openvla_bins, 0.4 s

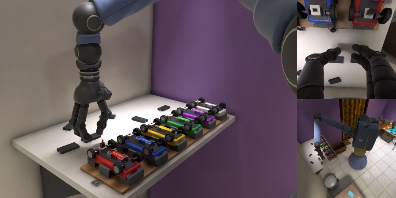R -183 108 837, -1 95 31, -64 23 -74, 30, tips 0 -27 177, 15 25 178, -15 26 178. Base. Camera 1231, 3 -95 -31

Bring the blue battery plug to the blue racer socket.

133 129 129 124 126 133 49 128 128 128 128 126 128 128 128 128 128 128 128
